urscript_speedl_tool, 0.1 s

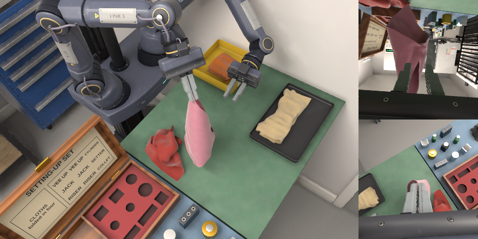R -36 697 539, 23 82 -53, -91 0 -41, 2. L 84 889 673, -55 21 -81, 82 0 -57, 24. Camera 1091, -9 83 55, 99 10 0

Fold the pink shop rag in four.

speedl(in_tool([0.009, 0.004, 0.002, 0.34, -0.05, -0.37]), a=5) # right
rq_move(255) # right
speedl(in_tool([0.000, 0.000, 0.000, 0.00, 0.00, 0.00]), a=5) # left
rq_move(200) # left
